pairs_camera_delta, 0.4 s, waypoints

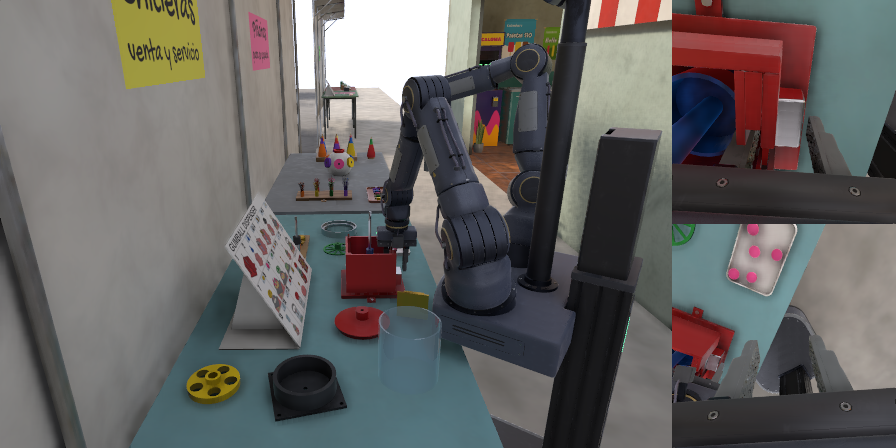R 272 -179 1478, 2 94 35, 88 -18 43, 45. L 175 125 1348, 2 94 35, 100 -1 -3, 41. Base. Camera 641, -2 -94 -34

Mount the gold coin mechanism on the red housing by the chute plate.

R: position x=+0 y=+0 z=+0 | L: position x=-5 y=-98 z=-43 rotation rx=-0.3 ry=-0.1 rz=-0.3 | base forward=+0 left=+0 turn_left=+0.0
